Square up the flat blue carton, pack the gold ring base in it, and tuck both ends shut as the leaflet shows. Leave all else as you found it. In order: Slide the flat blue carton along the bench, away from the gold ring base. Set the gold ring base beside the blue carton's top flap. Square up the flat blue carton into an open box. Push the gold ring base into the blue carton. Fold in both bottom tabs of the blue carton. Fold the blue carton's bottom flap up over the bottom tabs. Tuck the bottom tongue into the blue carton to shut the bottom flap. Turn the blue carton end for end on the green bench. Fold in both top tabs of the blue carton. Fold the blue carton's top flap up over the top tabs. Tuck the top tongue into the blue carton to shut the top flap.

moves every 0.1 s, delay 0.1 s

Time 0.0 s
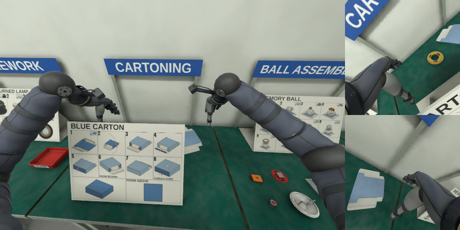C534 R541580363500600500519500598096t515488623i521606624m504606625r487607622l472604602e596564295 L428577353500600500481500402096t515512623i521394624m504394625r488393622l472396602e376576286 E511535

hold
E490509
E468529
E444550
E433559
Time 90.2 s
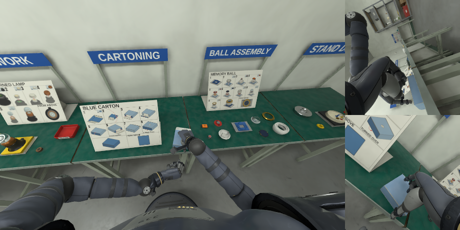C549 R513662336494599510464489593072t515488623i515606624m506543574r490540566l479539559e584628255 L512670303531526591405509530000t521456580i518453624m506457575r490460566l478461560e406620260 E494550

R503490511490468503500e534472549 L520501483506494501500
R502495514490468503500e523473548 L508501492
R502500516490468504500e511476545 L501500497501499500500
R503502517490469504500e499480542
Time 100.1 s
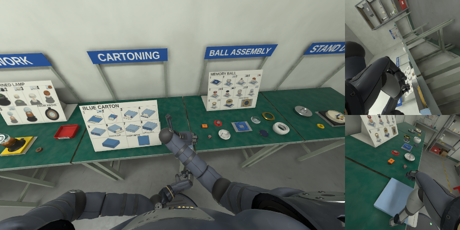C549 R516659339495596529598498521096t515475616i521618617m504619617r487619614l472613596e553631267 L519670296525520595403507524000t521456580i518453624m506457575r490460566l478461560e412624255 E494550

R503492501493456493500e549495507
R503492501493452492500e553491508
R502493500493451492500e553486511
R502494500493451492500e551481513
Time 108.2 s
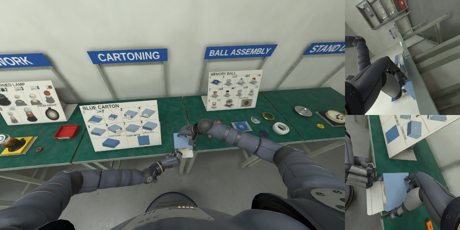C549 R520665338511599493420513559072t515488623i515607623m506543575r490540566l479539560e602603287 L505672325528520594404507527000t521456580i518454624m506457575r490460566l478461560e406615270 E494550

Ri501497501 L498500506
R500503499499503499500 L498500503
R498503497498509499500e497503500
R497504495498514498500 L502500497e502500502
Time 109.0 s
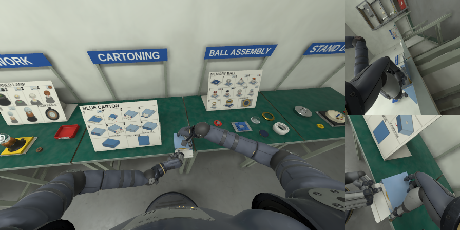C549 R517664336508599489440513579072t515488623i516606623m506543575r490540566l479539560e599607285 L510672319528516595404506528000t521456580i518453624m506457575r490460566l478461560e409618268 E494550

R499505497498507497500i499494502 L516507473504500500500
R501505499498503498500i500492502 L512506481
Ri500491503 L506504491
Ri500490503
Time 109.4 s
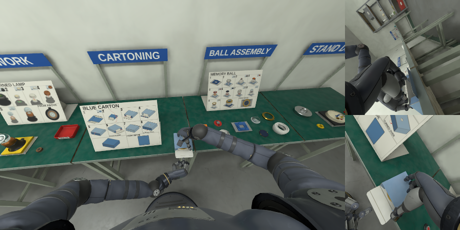C549 R516664335507599489445514583071t515488623i515604624m506543575r490540566l479539560e598609284 L515674311528513595404505528000t521456580i518453624m506457575r490460566l478461560e413622264 E494550

Ri500489503
hold
Ri501489502
hold
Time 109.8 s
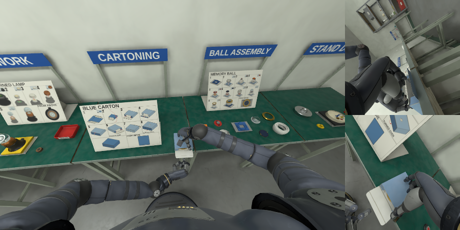C549 R516664335507599489445513583070t515488623i514602625m506543575r490540566l479539560e598609284 L515675311528513595404505528000t521456580i518453624m506457575r490460566l478461560e413622264 E494550

Ri502489503
hold
hold
Ri502490502
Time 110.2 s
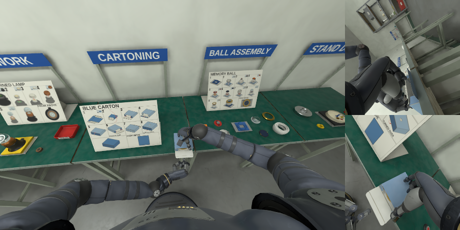C549 R516664336507599489445513583070t515488623i515601625m506543575r490540566l479539560e598609284 L515674311528513595404505528000t521456580i518453624m506457575r490460566l478461560e413622264 E494550

hold
hold
hold
hold
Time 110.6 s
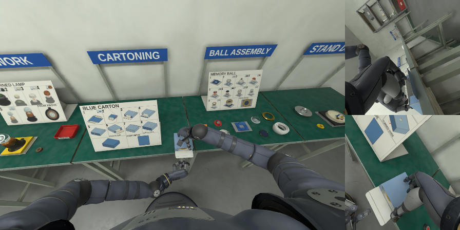C549 R516664336507599489446513583069t515488623i515601625m506543575r490540566l479539560e598609284 L515674311528513595404505528000t521456580i518453624m506457575r490460566l478461560e413622264 E494550

hold
hold
Ri502490502 L500501500
L500509501
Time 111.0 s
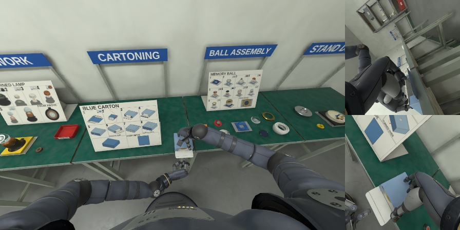C549 R516664336507599489446513583069t515488623i515601625m506543575r490540566l479539560e598609284 L515675311528513595404505528000t521456580i518453624m506457575r490460566l478461560e413622264 E494550

L501516502
Ri502491502 L500513508
L499506514
L499502517
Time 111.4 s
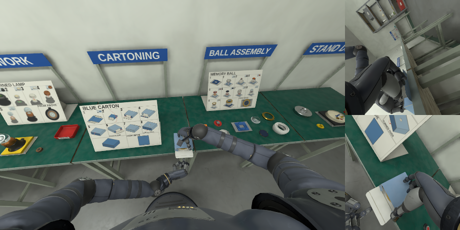C549 R516664336507599489446513583068t515488623i516598625m506543575r490540566l479539560e598609284 L515679313528513595404505528000t521456580i518453624m506457575r490460566l478461560e416622265 E494550

L499499515
L500494509
L500491504
L500489502
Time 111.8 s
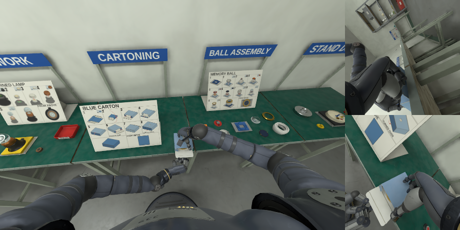C549 R516664336507599489446513583068t515488623i516597626m506543575r490540566l479539560e598609284 L515678318528513595404505528000t521456580i518453624m506457575r490460566l478461560e417621267 E494550

L499489501
L500489502
L500490503
L498491505
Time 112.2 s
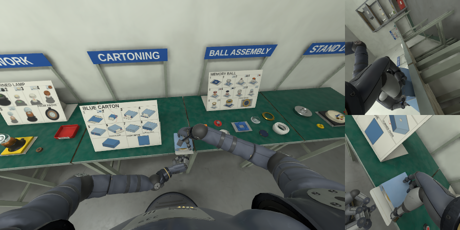C549 R516664336507599489446513583068t515488623i516597626m506543575r490540566l479539560e598609284 L515673318528513595404505528000t521456580i518453624m506457575r490460566l478461560e413620267 E494550

L497493506499499500500
L497495506495497499500
L498496504492494499500
L499497504490493499500
